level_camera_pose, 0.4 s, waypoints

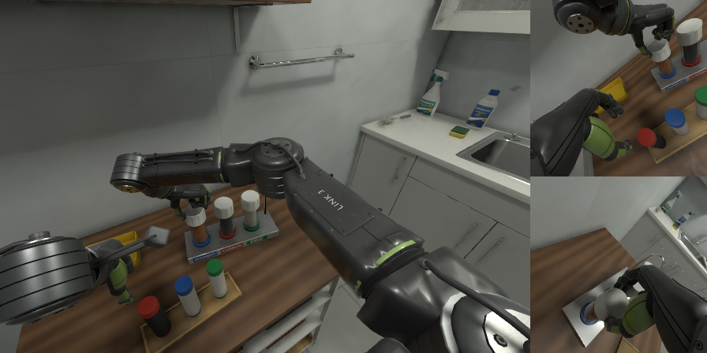R -205 449 449, 0 100 2, 68 -2 74, 51, tips 15 15 124, 24 81 125, 6 80 125, -10 40 62, -21 39 56. L -260 405 212, 0 100 0, 54 0 -84, 47, tips 15 -16 124, 24 -77 125, 7 -78 125, -10 -40 66, -21 -39 60. Base. Head -32 36. Camera 618, 0 59 81, 100 0 0
R449612362500600502568498574051t500500500i500500500m500500500r500500500l500500500 L435601303500600500554500416047t500500500i500500500m500500500r500500500l500500500 B500500500 E500500

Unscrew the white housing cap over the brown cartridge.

R449613363501600502488498599036t501522496i499488499m500488498r500500496l500500498 Lt500501500i499500500r500500501
